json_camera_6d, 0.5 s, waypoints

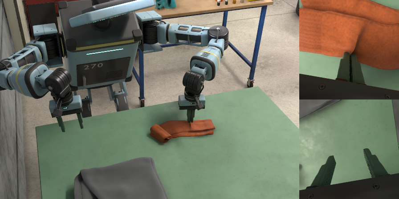R -290 101 1423, 11 80 59, -98 18 -6, 58. L 183 89 1706, 0 81 58, -100 4 -5, 2. Base. Camera 1091, 0 -81 -59
{"right": {"position": [-0.290, 0.101, 1.423], "rotation": [0.155, 0.575, -0.803, -0.982, 0.181, -0.060], "gripper": 0.058}, "left": {"position": [0.183, 0.089, 1.706], "rotation": [0.065, 0.583, -0.810, -0.998, 0.040, -0.051], "gripper": 0.002}, "base": [0.000, 0.000, 0.000]}

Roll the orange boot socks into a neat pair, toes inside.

{"right": {"position": [-0.290, 0.101, 1.423], "rotation": [0.155, 0.575, -0.803, -0.982, 0.181, -0.060], "gripper": 0.058}, "left": {"position": [0.179, 0.084, 1.695], "rotation": [0.065, 0.584, -0.809, -0.998, 0.041, -0.050], "gripper": 0.003}, "base": [0.000, 0.000, 0.000]}
